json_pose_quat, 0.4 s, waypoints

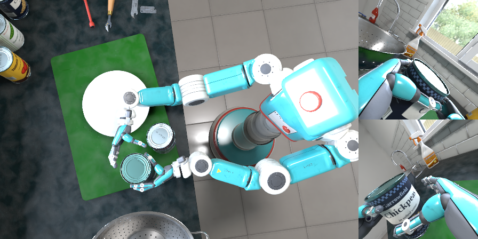R 495 -236 142, 16 99 -3, 99 -16 -5, 63, tips 10 -18 76, 14 80 76, 3 81 76, -8 81 74, -19 78 60. L 499 -190 172, 41 -91 3, -91 -41 0, 63, tips 10 13 79, 13 -75 80, 1 -73 81, -9 -72 79, -19 -71 66. Camera 427 -112 1010, -12 -12 -99, -73 69 0
{"right": {"position": [0.495, -0.236, 0.142], "rotation": [0.466, -0.558, -0.451, -0.518], "gripper": 0.063, "thumb": [0.010, -0.018, 0.076], "index": [0.014, 0.080, 0.076], "middle": [0.003, 0.081, 0.076], "ring": [-0.008, 0.081, 0.074], "little": [-0.019, 0.078, 0.060]}, "left": {"position": [0.499, -0.190, 0.172], "rotation": [0.392, 0.582, -0.379, 0.603], "gripper": 0.063, "thumb": [0.010, 0.013, 0.079], "index": [0.013, -0.075, 0.080], "middle": [0.001, -0.073, 0.081], "ring": [-0.009, -0.072, 0.079], "little": [-0.019, -0.071, 0.066]}}

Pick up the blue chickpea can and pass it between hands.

{"right": {"position": [0.494, -0.236, 0.142], "rotation": [0.467, -0.559, -0.449, -0.517], "thumb": [0.010, -0.019, 0.075], "middle": [0.003, 0.080, 0.077], "ring": [-0.008, 0.082, 0.074], "little": [-0.019, 0.079, 0.060]}, "left": {"position": [0.499, -0.190, 0.173], "gripper": 0.061, "thumb": [0.013, -0.009, 0.084], "index": [0.014, -0.066, 0.083], "middle": [0.002, -0.067, 0.082], "ring": [-0.008, -0.066, 0.081]}}
